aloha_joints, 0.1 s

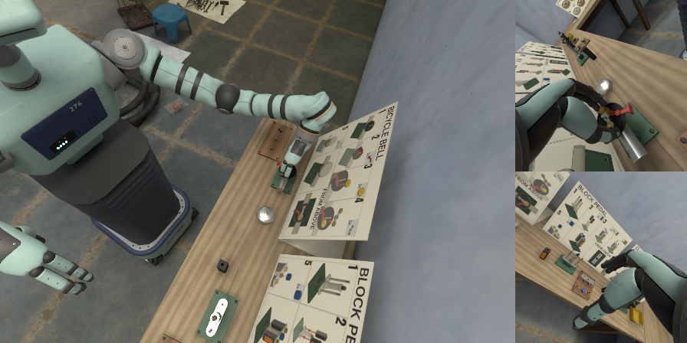R joints 118 81 -59 118 -126 117 -154, 458 -194 346, 0 0 -100, 100 0 0, 81, tips 13 -10 103, 18 89 104, 3 90 105. L joints 68 35 6 55 117 -141 -18, 623 289 88, 0 1 -100, -11 99 1, 39, tips 13 -12 104, 18 -63 105, 3 -65 105. Torso joints 177. Base. Camera 708 -102 751, -20 43 -88, 84 54 7
[1.193, 0.606, 0.113, 0.956, 2.040, -2.467, -0.319, 0.49, 0.013, -0.012, 0.104, 0.018, -0.063, 0.105, 0.003, -0.065, 0.105, 2.059, 1.411, -1.032, 2.056, -2.199, 2.039, -2.684, 1.00, 0.013, -0.010, 0.103, 0.018, 0.089, 0.104, 0.003, 0.090, 0.105, 0.177, 0.000, 0.000, 0.000]

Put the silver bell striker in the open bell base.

[1.202, 0.612, 0.108, 0.952, 2.050, -2.472, -0.311, 0.54, 0.013, -0.010, 0.104, 0.018, -0.066, 0.105, 0.003, -0.068, 0.105, 2.059, 1.411, -1.032, 2.056, -2.198, 2.038, -2.684, 1.00, 0.013, -0.010, 0.103, 0.018, 0.089, 0.104, 0.003, 0.090, 0.105, 0.177, 0.000, 0.000, 0.000]
